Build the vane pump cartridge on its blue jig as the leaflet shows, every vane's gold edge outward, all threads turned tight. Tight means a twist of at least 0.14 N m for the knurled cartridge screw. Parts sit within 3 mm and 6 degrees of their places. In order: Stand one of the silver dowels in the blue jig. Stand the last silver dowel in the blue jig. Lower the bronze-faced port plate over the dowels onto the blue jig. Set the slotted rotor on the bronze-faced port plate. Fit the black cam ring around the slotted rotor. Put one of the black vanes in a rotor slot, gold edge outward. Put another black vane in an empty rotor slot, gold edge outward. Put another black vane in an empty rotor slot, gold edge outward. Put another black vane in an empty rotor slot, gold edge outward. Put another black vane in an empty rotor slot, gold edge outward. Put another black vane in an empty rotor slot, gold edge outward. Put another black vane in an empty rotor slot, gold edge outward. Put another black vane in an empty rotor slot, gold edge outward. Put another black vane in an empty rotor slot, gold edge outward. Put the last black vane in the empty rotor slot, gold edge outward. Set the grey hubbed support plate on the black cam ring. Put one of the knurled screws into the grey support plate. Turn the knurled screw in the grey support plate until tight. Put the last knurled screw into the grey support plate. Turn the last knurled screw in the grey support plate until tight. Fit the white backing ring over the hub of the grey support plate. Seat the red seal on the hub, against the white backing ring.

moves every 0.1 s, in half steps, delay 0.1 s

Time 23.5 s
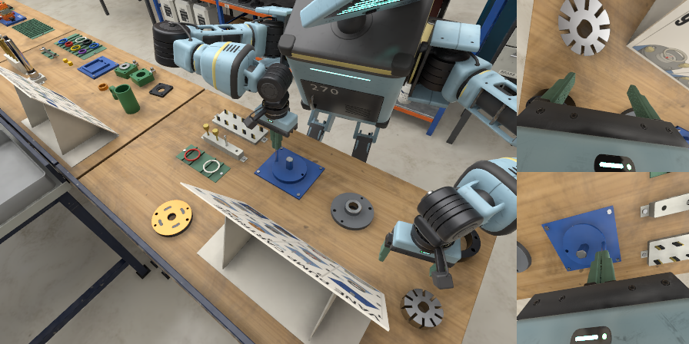C551 R503649397500600499422501562000e436586435 L574660308500600500406500534095e642608342

R437470527e463496571
R413496539e454516591
R402508545e453528605
R402510545503500500500e459532607
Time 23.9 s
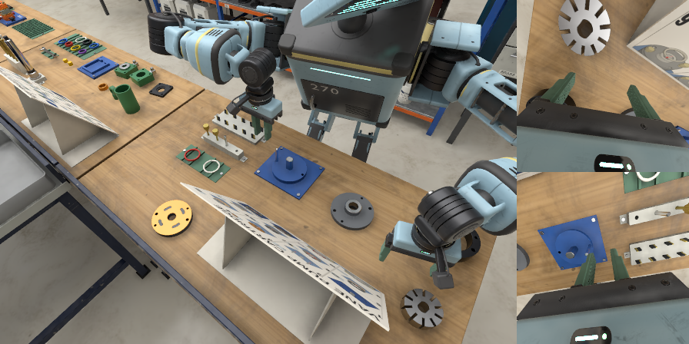C551 R494643401500600499422501562028e429585450 L574660308500600500406500534095e642608342

R403510543e468534608
R407514542
R425524535
R445536525
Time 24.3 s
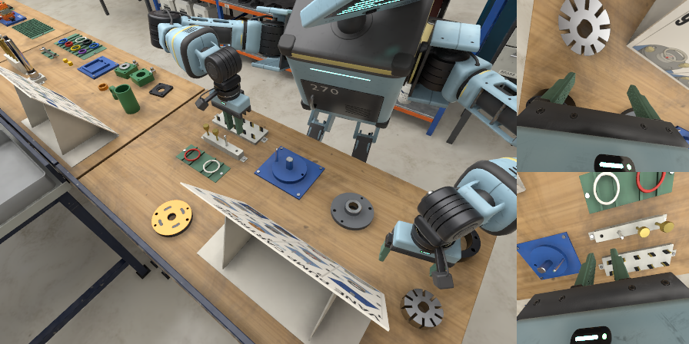C551 R470645412501600500422501562028e422593473 L574660308500600500406500534095e642608342

R471546512
R490552503
R500548500
R500538500
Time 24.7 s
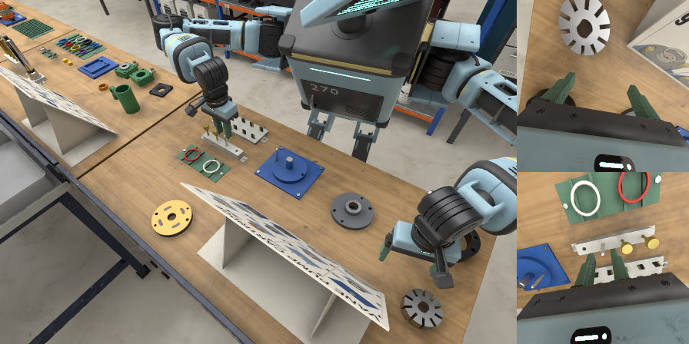C551 R462653415500600500422500562028e421599481 L574660308500600500406500534095e642608342

R500520500
hold
hold
hold
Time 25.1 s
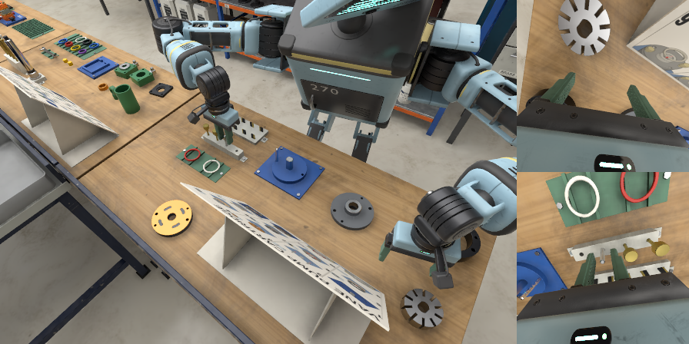C551 R462660416500600500422500563028e421601481 L574660308500600500406500534095e642608342

hold
R500500500500500500472
hold
hold
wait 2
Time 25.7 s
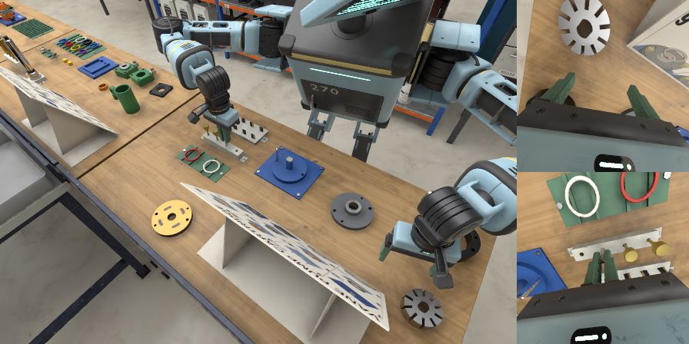C551 R462660416500600500422500563007e421601481 L574660308500600500406500534095e642608342

hold
R500490500
R500474500
R499452498e503480500
R500430500e504468502
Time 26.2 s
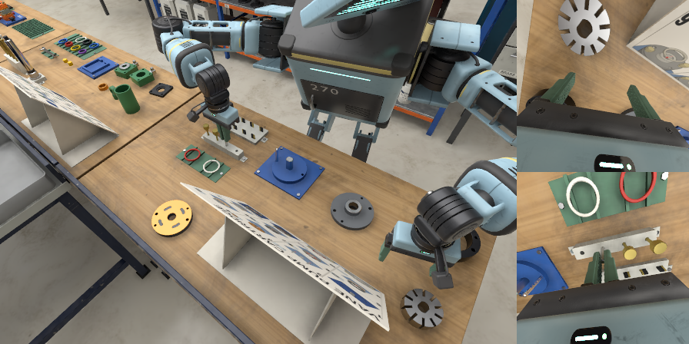C551 R462658416500600500422500563007e421601481 L574660308500600500406500534095e642608342

R505418496
R512414493
R534432482
R564458464
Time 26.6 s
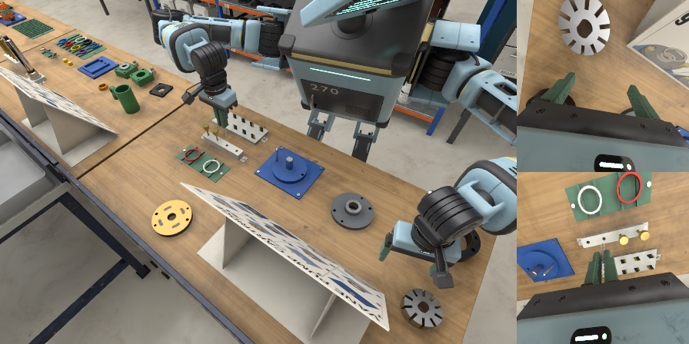C551 R463643415500600500422500563007e422594479 L574660308500600500406500534095e642608342

R587480451e523452403
R596488446e532452395
R597492447e540458396
R598494449
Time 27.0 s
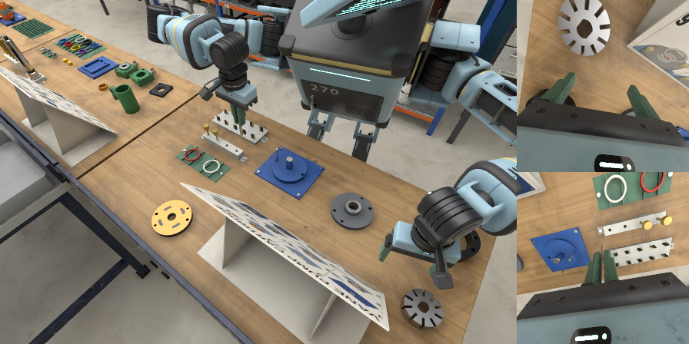C551 R480634405500600501422499563007e426584460 L574660308500600500406500534095e642608342

R595498449
R597502447e562476403
R597504447e569480408
R596504446e574484414
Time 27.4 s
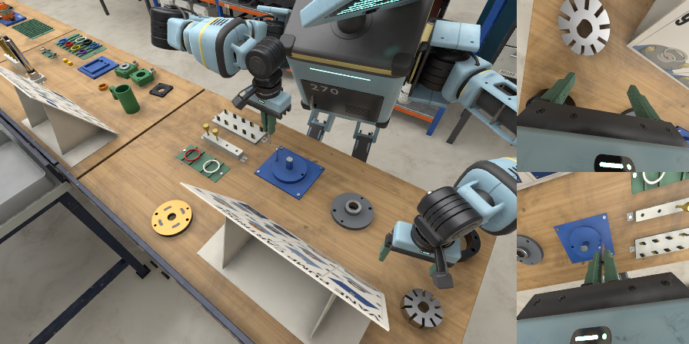C551 R501633394500600501422499563007e438578438 L574660308500600500406500534095e642608342

R585512452e569494426
R568522463e556504442
R543534477e536512462
R519546489
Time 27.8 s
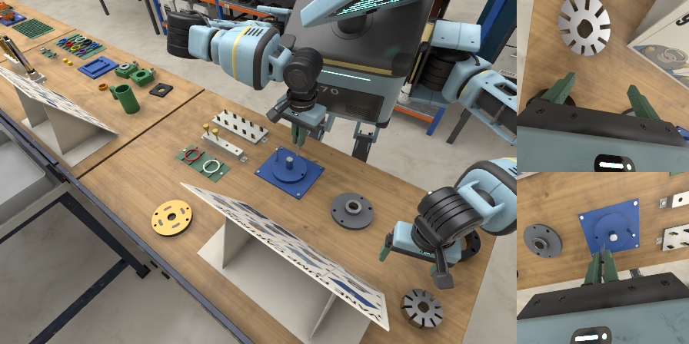C551 R518635385500600501422499563007e452576421 L574660308500600500406500534095e642608342

R505552496
R500552500
R500550500
R500542500
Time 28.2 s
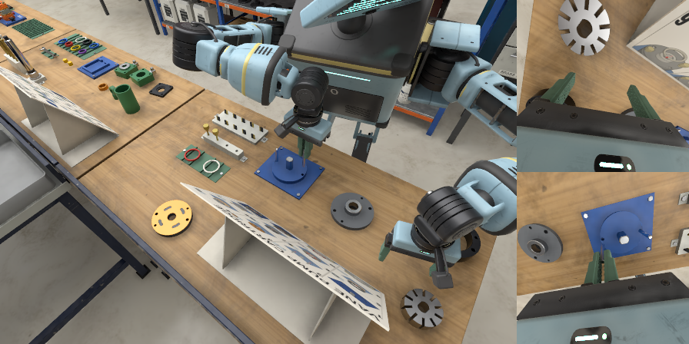C551 R522647382500600500422500563007e454581417 L574660308500600500406500534095e642608342

R500528500
hold
hold
hold
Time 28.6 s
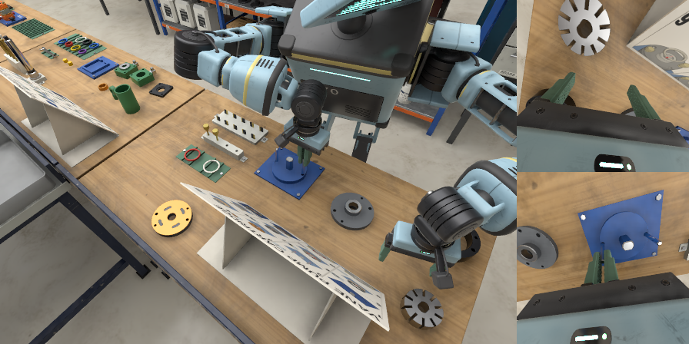C551 R522653382500600501422500563007e454585416 L574660308500600500406500534095e642608342

R500500500
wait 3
R500506500
R500512500
R500516500
R498518501e503502497
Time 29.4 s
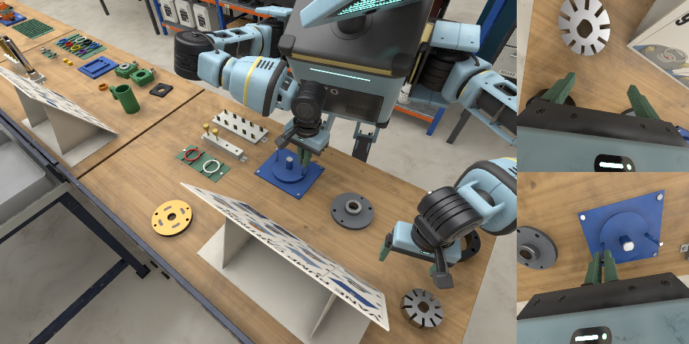C551 R522654382500600501422500563007e454585416 L574660308500600500406500534095e642608342

R498520501
R498526501
R498530501
R498530501
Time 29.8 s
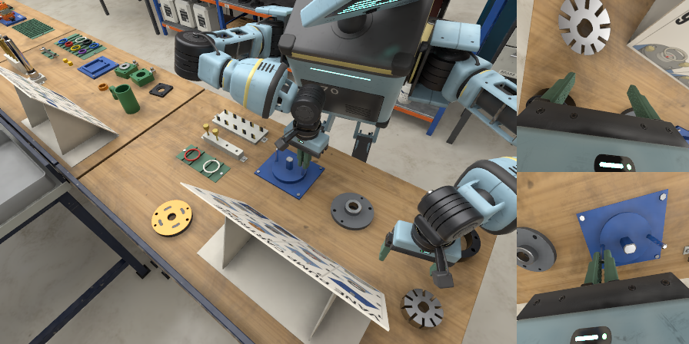C551 R522657382500600500422500563007e454586415 L574660308500600500406500534095e642608342

hold
hold
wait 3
R499500498500500500500
hold
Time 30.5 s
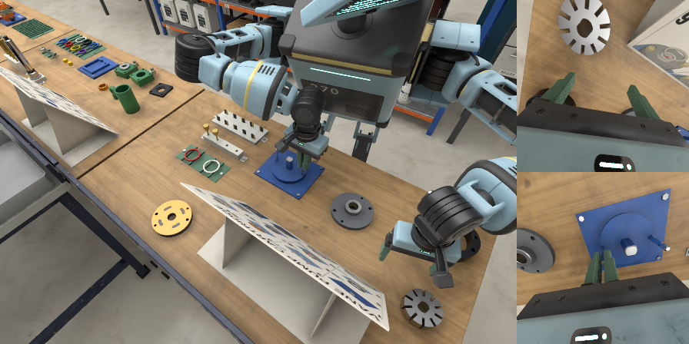C551 R522658382500600500422500563007e454587415 L574660308500600500406500534095e642608342

hold
hold
R499500498500500500510
R499500498500500500507
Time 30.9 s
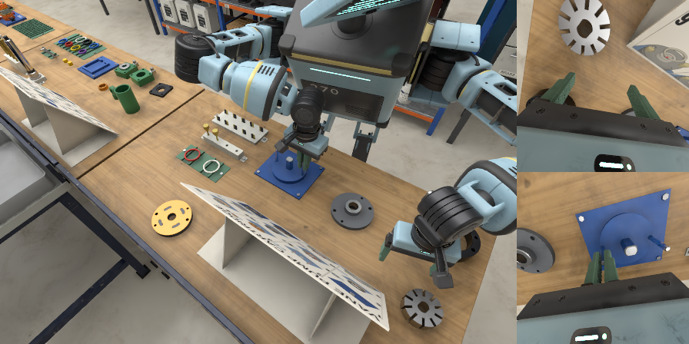C551 R522658382500600500422500563007e454587415 L574660308500600500406500534095e642608342

hold
hold
R501500502
hold
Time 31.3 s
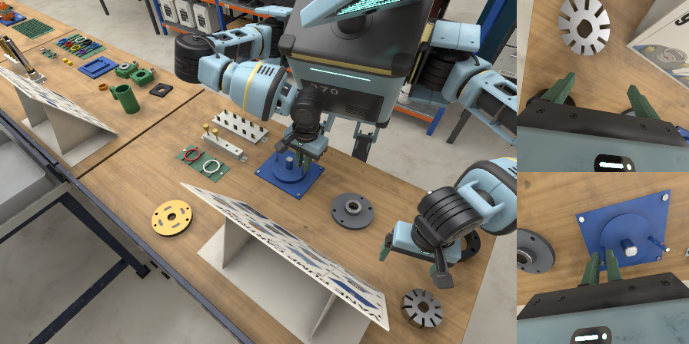C551 R522658382500600500422500563014e454587415 L574660308500600500406500534095e642608342

R500492503
R500476500
R500466500
R500468500501500502500
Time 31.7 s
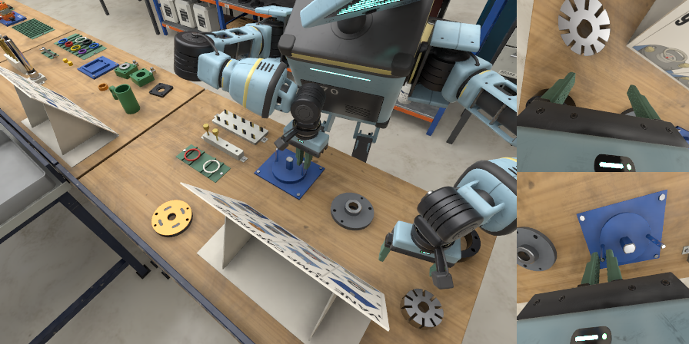C551 R522655382501600500422501562014e454586416 L574660308500600500406500534095e642608342

R499478498
R502488499
R500498500
hold
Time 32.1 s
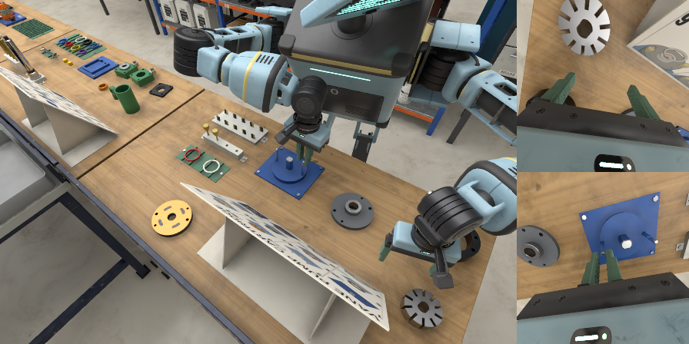C551 R522651382500600500422500562014e454583416 L574660308500600500406500534095e642608342

R500502500500500500486
hold
R500500500
hold
R500502500
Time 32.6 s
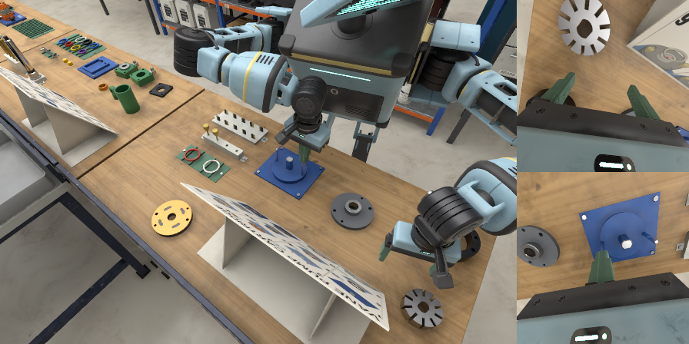C551 R522651382500600500422500562000e454583416 L574660308500600500406500534095e642608342

R500508500
R500514500
R498514501
R498520501
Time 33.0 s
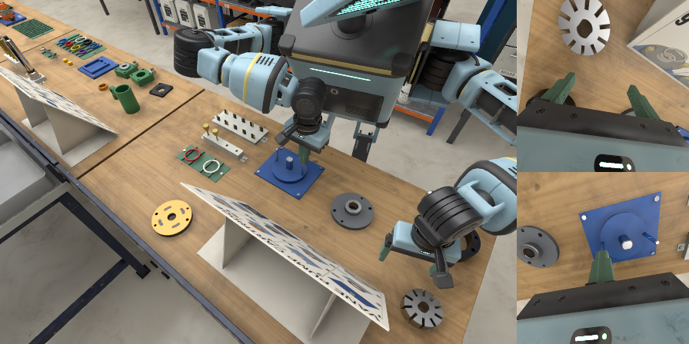C551 R522652382500600500422500562000e454584416 L574660308500600500406500534095e642608342

R497526503
R497530503
hold
R497522503
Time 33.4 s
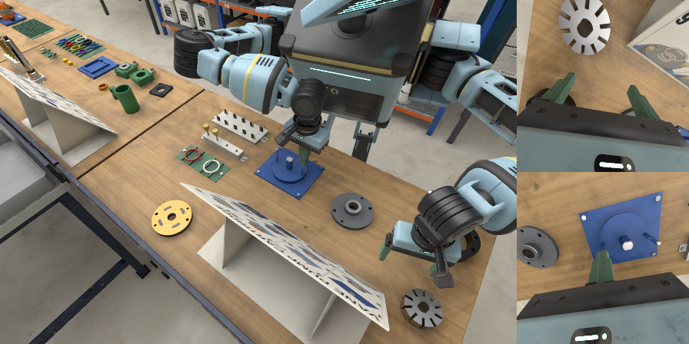C551 R522653382500600500422500562000e454585416 L574660308500600500406500534095e642608342

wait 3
R497506503
R496490501503502500500e500486506
R487462497500510500500
R475442492500522500540
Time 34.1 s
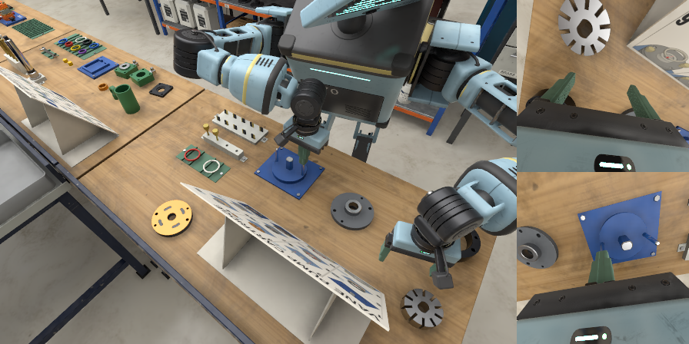C551 R522652382500600500422500563000e454584416 L574660308500600500406500534095e642608342

R449458480500546500540
R423486471500568500540
R408502468500582500540e461496541
R402506470500586500528
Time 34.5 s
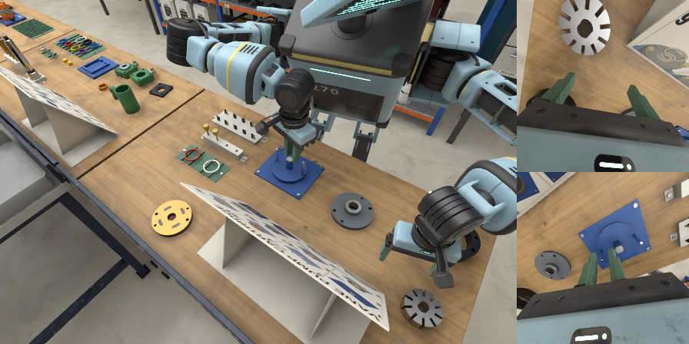C551 R511644379500600500447500585028e448580423 L574660308500600500406500534095e642608342

R398510478498586501500
R398514487500584503500
R395514497500582500500e463504549
R397514505500580500500
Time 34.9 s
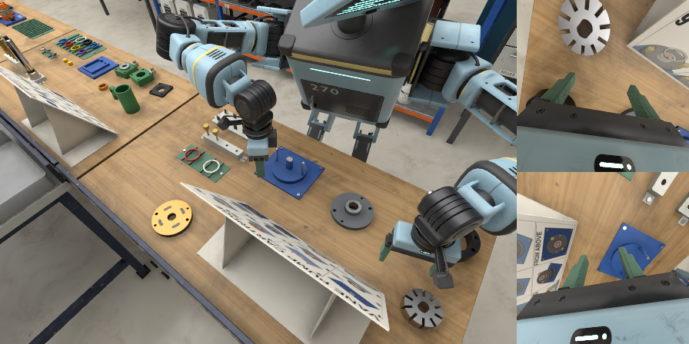C551 R489646374500600500509500600056e440581432 L574660308500600500406500534095e642608342

R398514512500576500500
R399516517500574500500
R398516518500574503500
R399516517500574503500e477506548
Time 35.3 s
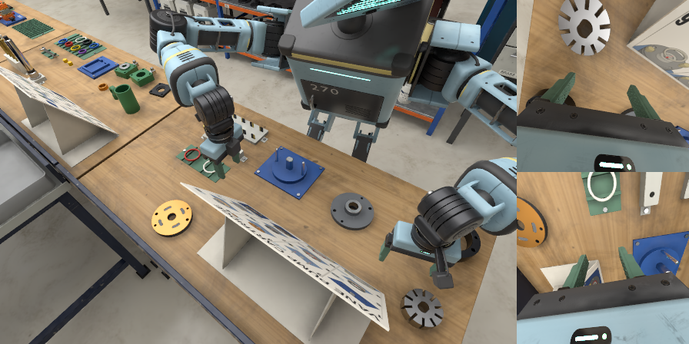C551 R467649376501600500563499578056e432583445 L574660308500600500406500534095e642608342

R399516504500578500500e484506534
R403516484500580500500
R420518452501576502500
R443516423500570503500
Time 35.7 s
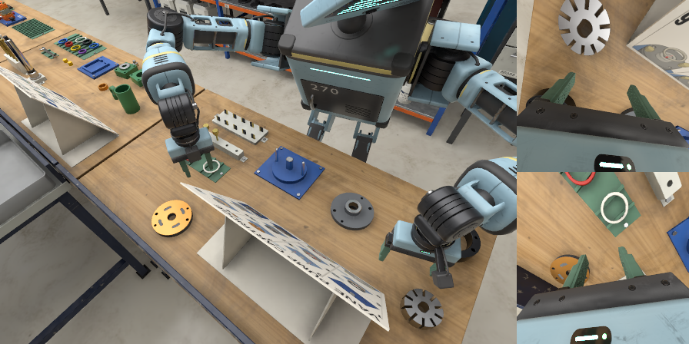C551 R445653377501600500595499530056e428585451 L574660308500600500406500534095e642608342

R469516404500556503500
R486516399498542501500
R496524412498532501500
R499534430498524501500
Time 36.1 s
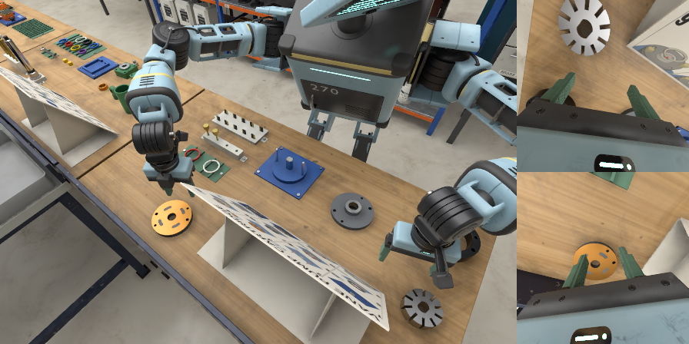C551 R436656358500600501599500486056e435590435 L574660308500600500406500534095e642608342

R502538456498512501500
R503534482
R502520496500500500500
R502506499
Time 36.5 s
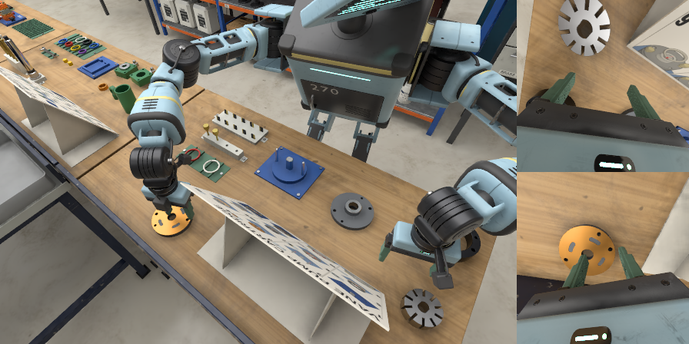C551 R435663349500600500597500475056e441596424 L574660308500600500406500534095e642608342

hold
hold
hold
hold
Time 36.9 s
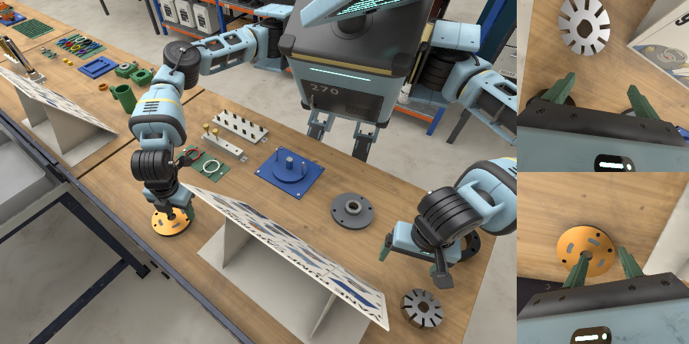C551 R436664348500600500597500475056e442596424 L574660308500600500406500534095e642608342

hold
R500504500500498500500 L490498513504496502460
R499510498500496500500e502498499 L476496528508490504460
R497512500500496500500 L457494552518480506460
R497510500 L440490571525472508460
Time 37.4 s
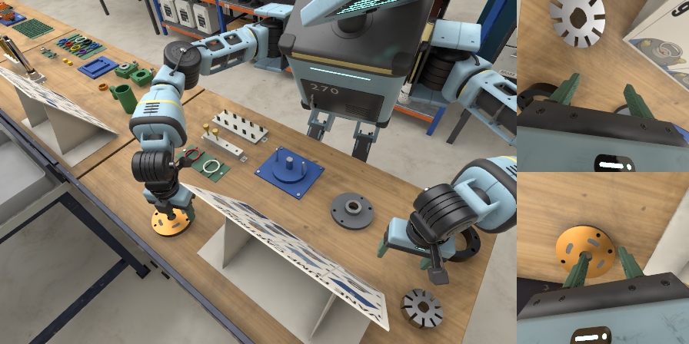C551 R435665348500600500597500476056e442596424 L570659312498600505404497529074e641608342

R498508501500498500500 L430488585529468510460
R500502500 L424486590531468508460
R500508500 L424484590534468506462
R500516500 L426484589535468504500e462510492
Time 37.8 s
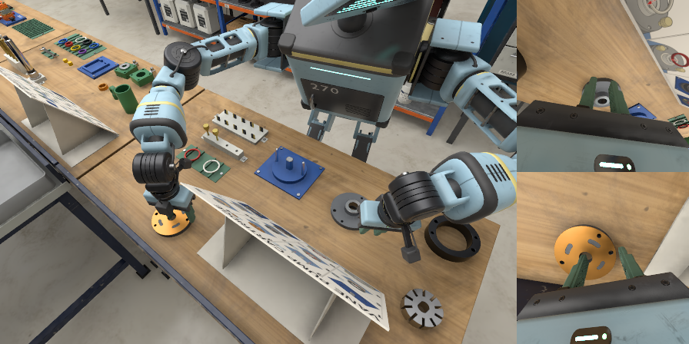C551 R435667348500600500597500478056e442597424 L555657331489596525401488504016e634610340

R500522500 L426484589535468502500e460510492
R500520500 L425484591537468500500e455510493
R500512500 L424482590537470500500
L429484586536472499500
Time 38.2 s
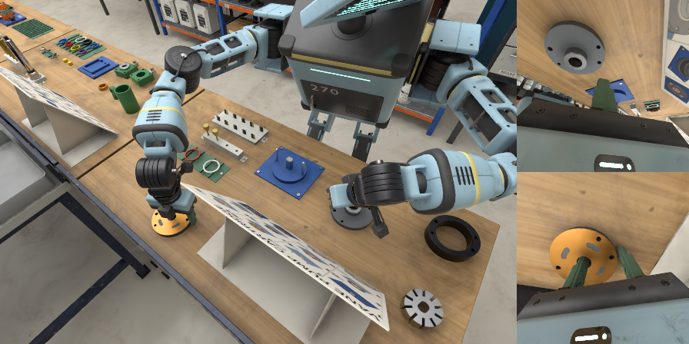C551 R435671348500600500597500478056e442599423 L538653350480587546403490477000e625612339

R500502500 L437490577533474496500
L445496565529480497500
L465514545517488499500
L480534530507494499500
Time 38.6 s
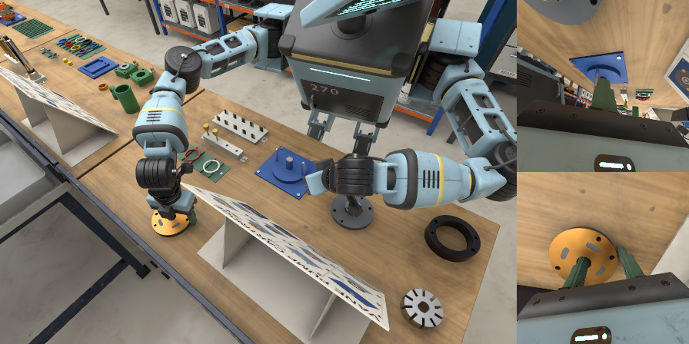C551 R435671348500600500597500478056e442599423 L525651366473575560408500460000e616616339

L488534523e491512502
L491524523
L495512512
hold
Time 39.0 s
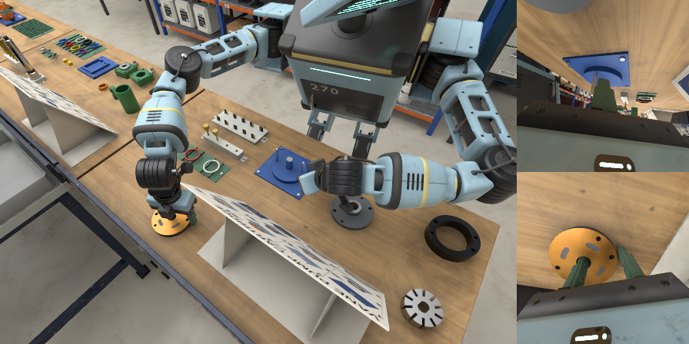C551 R435671348500600500597500478056e442599423 L523657370473574561409500458000e614619339

L500500500
hold
R500500500500500500460
R500500500500500500460
R500500500500500500460
